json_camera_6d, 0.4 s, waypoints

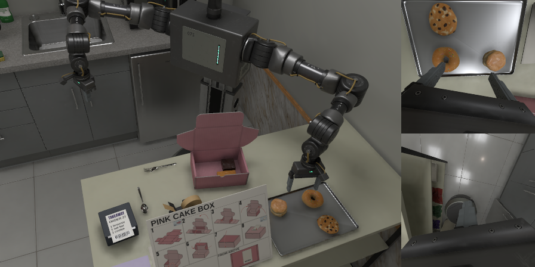R -520 -161 1551, -4 70 72, -71 -52 47, 0. L 404 213 1329, -4 80 60, -99 4 -11, 101. Base. Camera 1194, 5 -70 -71
{"right": {"position": [-0.520, -0.161, 1.551], "rotation": [-0.699, 0.491, -0.519, -0.713, -0.524, 0.465], "gripper": 0.000}, "left": {"position": [0.404, 0.213, 1.329], "rotation": [0.113, 0.595, -0.796, -0.993, 0.039, -0.111], "gripper": 0.101}, "base": [0.000, 0.000, 0.000]}

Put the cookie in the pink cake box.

{"right": {"position": [-0.519, -0.161, 1.551], "rotation": [-0.699, 0.491, -0.519, -0.713, -0.524, 0.465], "gripper": 0.000}, "left": {"position": [0.517, 0.302, 1.257], "rotation": [0.103, 0.567, -0.817, -0.994, 0.035, -0.101], "gripper": 0.101}, "base": [0.000, 0.000, 0.000]}
